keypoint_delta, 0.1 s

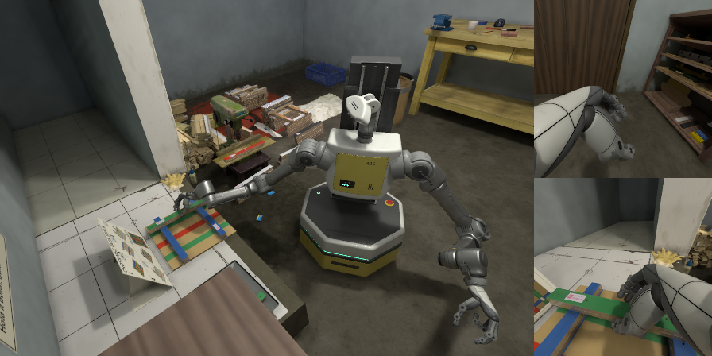R -539 1089 1144, -47 80 -37, -63 -1 78, 40, tips 14 23 134, 26 78 136, 7 79 136, -11 43 71. L 597 1001 441, -60 67 -43, -58 0 82, 50, tips 13 -17 134, 25 -84 135, 7 -84 136, -11 -44 71. Base. Camera 1159, -3 61 79, 100 5 0

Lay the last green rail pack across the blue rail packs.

R503479484493497501499497494t500500500i500501500m500500500r500500500 L500500500498500504503500496t500500500i500500500m500500500r500500499 B500500500
